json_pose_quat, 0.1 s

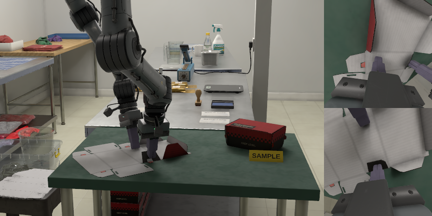R 226 -127 27, 6 22 -97, 97 -26 0, 0. L 247 7 15, -3 -36 -93, -10 -93 36, 0. Base. Camera -600 -1349 551, 56 79 -24, 81 -58 -1
{"right": {"position": [0.226, -0.127, 0.027], "rotation": [0.072, -0.787, -0.606, -0.090], "gripper": 0.000}, "left": {"position": [0.247, 0.007, 0.015], "rotation": [0.182, 0.982, -0.050, -0.006], "gripper": 0.000}, "base": [0.000, 0.000, 0.000]}

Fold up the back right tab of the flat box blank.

{"right": {"position": [0.224, -0.118, 0.029], "rotation": [0.074, -0.784, -0.609, -0.095], "gripper": 0.005}, "left": {"position": [0.244, 0.009, 0.011], "rotation": [0.180, 0.982, -0.050, -0.007]}}
